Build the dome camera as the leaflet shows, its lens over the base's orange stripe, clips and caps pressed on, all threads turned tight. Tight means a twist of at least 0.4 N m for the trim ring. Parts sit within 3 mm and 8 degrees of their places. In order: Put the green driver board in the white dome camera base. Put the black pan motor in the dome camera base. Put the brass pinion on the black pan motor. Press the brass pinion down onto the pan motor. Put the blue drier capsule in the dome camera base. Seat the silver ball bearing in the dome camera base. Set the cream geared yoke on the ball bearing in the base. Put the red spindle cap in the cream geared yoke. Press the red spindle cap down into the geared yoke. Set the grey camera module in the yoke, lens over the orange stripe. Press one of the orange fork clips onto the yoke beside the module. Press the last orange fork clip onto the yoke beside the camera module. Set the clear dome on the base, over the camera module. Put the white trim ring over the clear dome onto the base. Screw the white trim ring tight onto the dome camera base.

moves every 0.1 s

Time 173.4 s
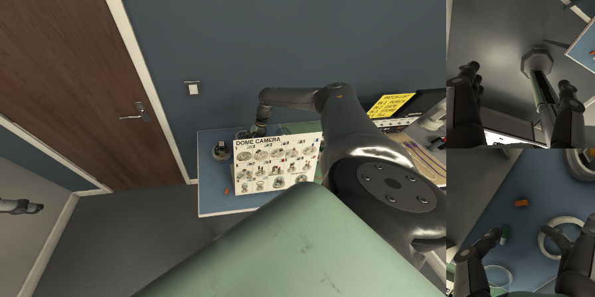C552 R543672395492599490422500562067t500457645i523603629m500541646r477601631e579564344 L390574262500600499586501551126t500576645i523426647m500426647r477426647e377500189

R492505490500498500500t500503500m500496500r500502498
R484512482500497500500t500507500m500493500
R482518481501497500500t500510500m500490500
R485521484501497500500t500512500m500489500
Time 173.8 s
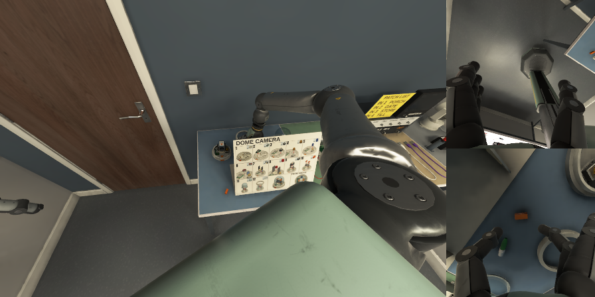C552 R537677390493599490420500560057t500461645i523603629m500536646r477600632e579567344 L390574262500600499586501551126t500576645i523426647m500426647r477426647e376500189

R492520490t500503500m500496500
R498515496500499500500t500509498i500498502m500486497r500500499
R500508499t500502500i500499500m500498500r500503497
Rt500502500m500499500r500503497
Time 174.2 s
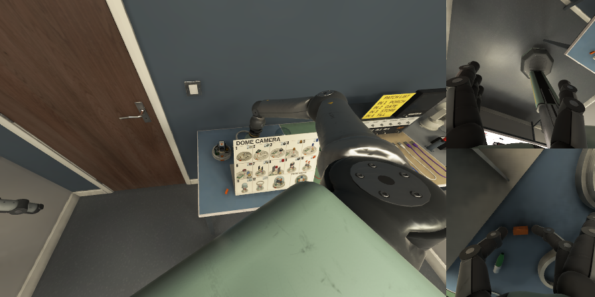C552 R535685387493599490419500558038t500469644i523601630m500525645r477598633e576570344 L390574262500600499586501551126t500576645i523426647m500426647r477426647e377500189

Rt500508498i500499500m500491498r500503498
Rt500501500i500503497m500501501r500504496
Rt500504499i500504497m500495499r500503497
Rt500498501m500505502r500503497
